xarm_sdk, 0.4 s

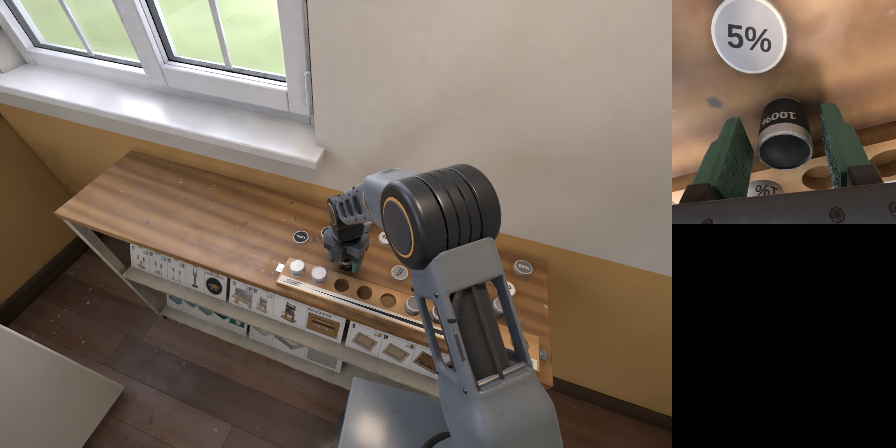R 460 276 30, 0 -1 -100, -26 -96 1, 54. Base. Camera 14 186 718, 62 16 -77, 25 -97 0
arm.set_servo_cartesian([460.0, 275.7, 30.5, 179.7, -0.3, -15.3])
arm.set_gripper_position(486)
base.move(0.0, 0.0, 0.0)

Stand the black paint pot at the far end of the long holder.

arm.set_servo_cartesian([460.0, 275.6, 30.6, 180.1, 0.0, -15.3])
arm.set_gripper_position(215)
